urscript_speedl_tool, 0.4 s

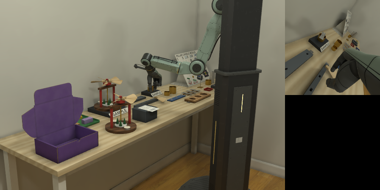R 77 633 2407, -2 100 -5, 55 5 84, 13, tips 19 34 148, 20 79 150, 8 53 90, -13 48 79. Base. Camera 735, 0 27 96, 100 0 0

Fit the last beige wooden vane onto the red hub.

speedl(in_tool([0.025, 0.133, 0.104, 0.01, 0.02, 0.35]), a=5)
rq_move(226)
set_thumb([0.000, 0.000, 0.000])
set_index([0.000, 0.000, 0.000])
set_middle([0.000, 0.000, 0.000])
set_ring([0.000, 0.000, 0.000])
set_base([0.000, 0.000, 0.000])
